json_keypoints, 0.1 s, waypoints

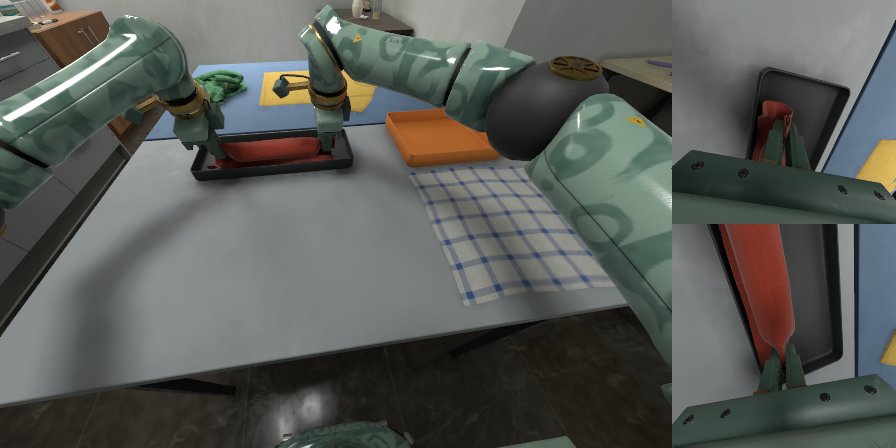R 733 -41 55, 31 2 -95, 95 3 31, 7. L 727 205 56, 32 1 -95, 95 4 32, 6. Base. Camera 249 -9 348, 62 -7 -78, -11 -99 0
{"right": {"points": [695.4, -43.9, 168.8, 720.2, -41.4, 50.6, 745.9, -40.5, 59.2]}, "left": {"points": [688.1, 203.8, 170.1, 738.9, 205.5, 60.6, 714.3, 204.5, 52.2]}, "base": [0.0, 0.0, 0.000]}

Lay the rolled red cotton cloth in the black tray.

{"right": {"points": [723.8, -42.5, 134.8, 751.4, -39.8, 17.4, 774.8, -39.0, 25.5]}, "left": {"points": [715.5, 204.4, 135.8, 767.1, 206.1, 26.8, 744.3, 205.1, 18.7]}, "base": [0.3, -0.3, 0.000]}
